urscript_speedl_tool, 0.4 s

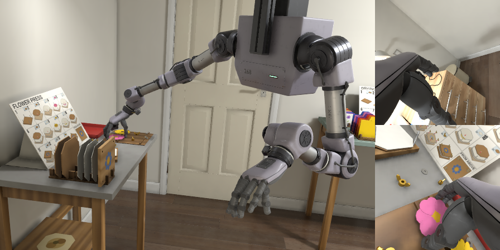R -339 587 1746, -1 100 1, -92 -1 -38, 80, tips 15 1 124, 25 97 126, 5 97 125, -11 40 61, -27 38 55. L 182 426 762, -9 96 -28, 84 22 49, 96, tips 15 12 123, 26 -105 124, 5 -106 125, -16 -106 122, -40 -102 103. Base. Camera 606, 2 28 96, 100 -6 0

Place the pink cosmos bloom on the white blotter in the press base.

speedl(in_tool([0.012, 0.007, -0.028, 0.00, 0.00, -0.03]), a=5) # right
rq_move(81) # right
set_thumb([0.000, 0.000, 0.000]) # right
set_index([0.000, -0.003, 0.002]) # right
set_middle([0.000, 0.000, 0.000]) # right
set_ring([0.000, 0.001, -0.003]) # right
set_little([0.000, 0.001, -0.002]) # right
speedl(in_tool([0.000, 0.000, 0.000, 0.00, 0.00, 0.00]), a=5) # left
rq_move(0) # left
set_thumb([0.000, 0.000, 0.000]) # left
set_index([0.000, 0.000, 0.000]) # left
set_middle([0.000, 0.000, 0.000]) # left
set_ring([0.000, 0.000, 0.000]) # left
set_little([0.000, 0.000, 0.000]) # left
set_base([0.000, 0.000, 0.000])
